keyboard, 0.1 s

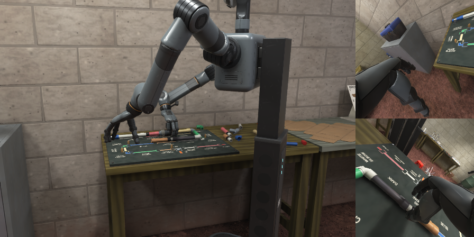R -30 479 1680, 1 100 0, 38 0 -92, 46, tips 17 15 124, 26 77 124, 6 77 125, -13 40 62. L -218 363 1173, 0 100 0, 94 0 -35, 96, tips 17 13 122, 29 -106 123, 6 -107 125, -18 -107 121. Base. Camera 543, 0 23 97, 100 0 0

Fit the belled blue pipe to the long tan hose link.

R> d21 r2 w7 q3 z5
